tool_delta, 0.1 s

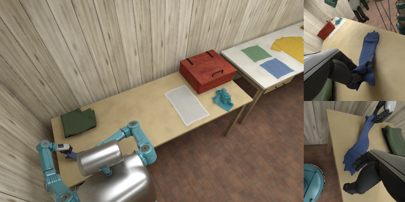R -414 1384 511, 34 93 -17, -83 38 41, 50, tips 15 14 124, 21 79 126, 4 80 126. L -719 1397 594, 0 100 0, -90 0 -43, 1, tips 15 -36 125, 21 -52 126, 5 -51 126. Base. Camera 2299, -3 78 62, 100 4 0

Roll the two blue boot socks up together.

R497499500500500500499t500500500i500500500m500500500 L502498496500500500499t505459478i498527485m500514492 B500500500
